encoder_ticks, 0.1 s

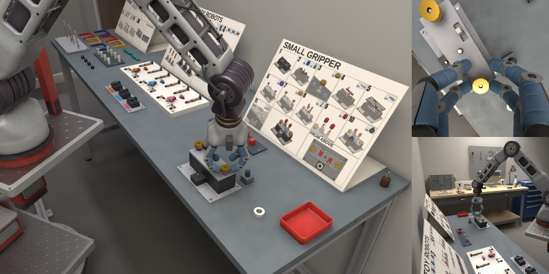R joints -12 37 102 17 46 -27, 795 161 82, -10 19 -98, 89 45 0, 23, tips 19 -19 146, 18 20 147, -18 20 147, -18 -20 147. Torso joints 439. Camera 1029 -471 619, -34 75 -56, 91 41 0
1915,2466,3211,2238,2568,1736,23,19,-19,146,18,20,147,-18,20,147,-18,-20,147,439

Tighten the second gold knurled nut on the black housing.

1915,2467,3211,2238,2568,1736,14,19,-14,146,18,15,147,-18,17,147,-18,-17,147,439
